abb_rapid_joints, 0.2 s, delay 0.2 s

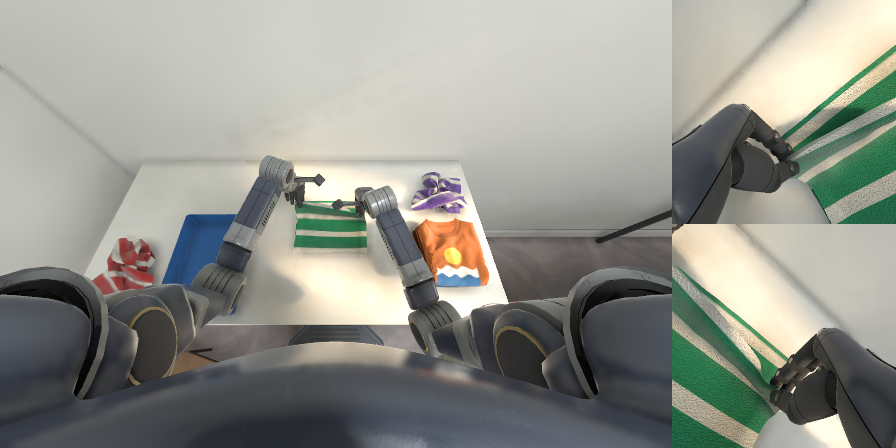R joints -5 12 -16 87 -6 -65 17, 503 -83 77, -4 0 -100, 100 8 -4, 0, tips 15 35 124, 21 49 125, 4 49 126, -13 47 121, -28 49 109. L joints 15 28 -36 76 10 -77 16, 531 126 86, -25 2 -97, -97 8 25, 0, tips 18 -39 125, 21 -51 126, 9 -54 127, -13 -47 122, -27 -49 110. Torso joints 704. Base. Head 0 62. Camera 98 0 746, 47 0 -88, 0 -100 0
T_ROB_R: MoveAbsJ [-4.6,11.9,-15.9,86.9,-6.4,-65.0,17.3], vmax, fine, tool0;
T_ROB_R: g_MoveTo 0.0;
T_ROB_R: Set_thumb [14.6,34.6,123.9];
T_ROB_R: Set_index [21.4,48.8,125.2];
T_ROB_R: Set_middle [4.4,48.5,126.2];
T_ROB_R: Set_ring [-12.9,47.0,121.2];
T_ROB_R: Set_little [-27.7,48.9,109.3];
T_ROB_L: MoveAbsJ [15.1,27.8,-36.3,76.1,10.2,-76.7,15.8], vmax, fine, tool0;
T_ROB_L: g_MoveTo 0.0;
T_ROB_L: Set_thumb [18.1,-39.4,124.7];
T_ROB_L: Set_index [21.4,-51.0,125.9];
T_ROB_L: Set_middle [9.2,-53.6,127.3];
T_ROB_L: Set_ring [-12.6,-46.9,121.7];
T_ROB_L: Set_little [-27.3,-48.9,109.5];
Set_torso [704.1];
Set_base [0.0,0.0,0.0];
Set_head [-0.1,61.9];

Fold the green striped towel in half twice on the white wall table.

T_ROB_R: MoveAbsJ [-5.0,16.3,-15.5,78.3,-5.6,-62.9,18.4], vmax, fine, tool0;
T_ROB_R: Set_thumb [19.9,71.5,105.2];
T_ROB_R: Set_index [18.3,27.2,113.9];
T_ROB_R: Set_middle [5.2,36.6,119.3];
T_ROB_R: Set_ring [-12.8,47.3,121.6];
T_ROB_R: Set_little [-27.6,49.2,109.2];
T_ROB_L: MoveAbsJ [11.0,36.6,-36.5,59.4,16.4,-74.7,16.6], vmax, fine, tool0;
T_ROB_L: g_MoveTo 0.6;
T_ROB_L: Set_thumb [20.8,-78.0,103.4];
T_ROB_L: Set_index [18.5,-27.1,114.4];
T_ROB_L: Set_middle [4.6,-38.2,119.2];
T_ROB_L: Set_little [-27.2,-48.9,109.5];
